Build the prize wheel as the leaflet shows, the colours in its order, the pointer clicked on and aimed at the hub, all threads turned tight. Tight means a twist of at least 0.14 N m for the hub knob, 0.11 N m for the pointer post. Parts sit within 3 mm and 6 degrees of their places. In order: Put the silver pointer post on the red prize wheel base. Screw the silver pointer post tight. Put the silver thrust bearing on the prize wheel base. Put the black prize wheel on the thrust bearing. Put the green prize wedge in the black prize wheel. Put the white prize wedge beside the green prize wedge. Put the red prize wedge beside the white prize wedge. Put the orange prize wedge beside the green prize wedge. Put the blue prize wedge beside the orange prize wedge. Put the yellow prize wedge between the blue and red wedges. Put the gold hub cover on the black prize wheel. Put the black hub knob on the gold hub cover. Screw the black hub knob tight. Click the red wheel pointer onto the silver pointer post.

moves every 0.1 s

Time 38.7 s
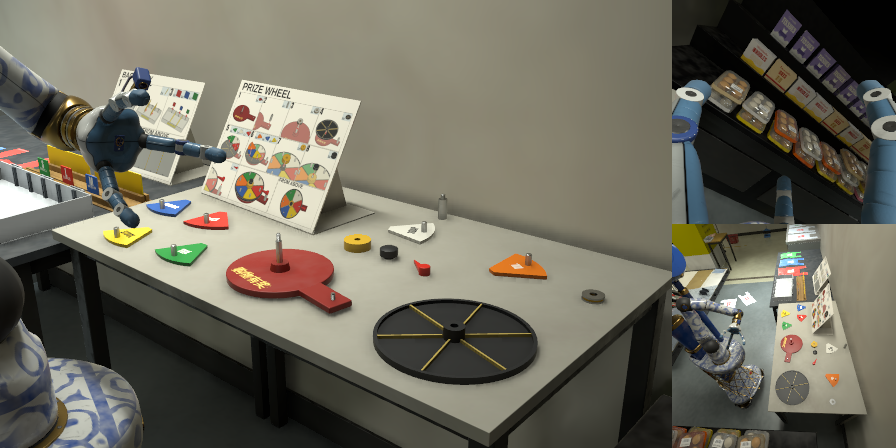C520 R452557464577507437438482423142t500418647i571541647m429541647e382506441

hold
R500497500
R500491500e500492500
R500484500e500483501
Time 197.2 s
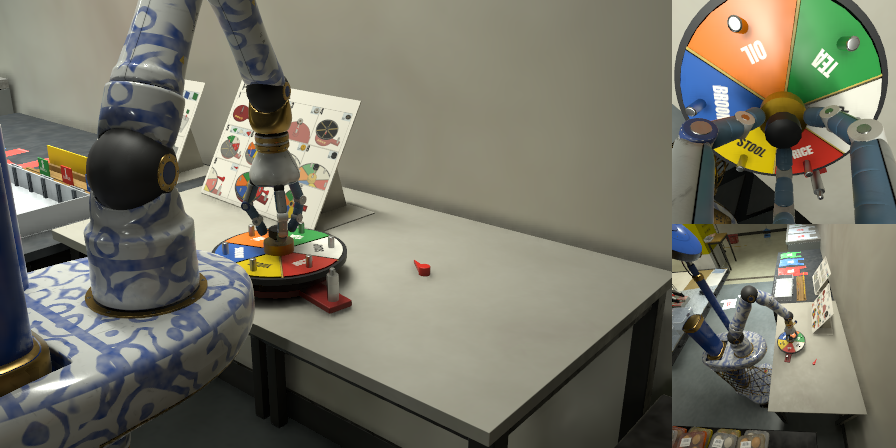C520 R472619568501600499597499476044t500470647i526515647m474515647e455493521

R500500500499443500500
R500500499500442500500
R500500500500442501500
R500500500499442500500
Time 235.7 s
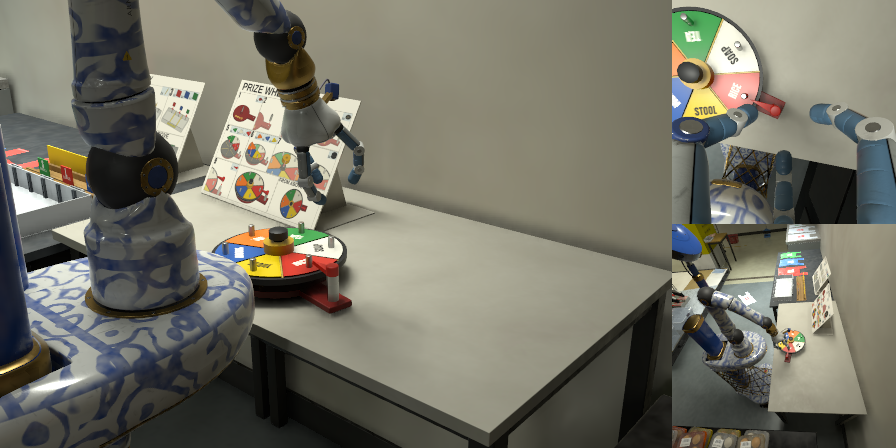C520 R497587536524594525559506419057t500463647i532518646m468518646e438479474

done
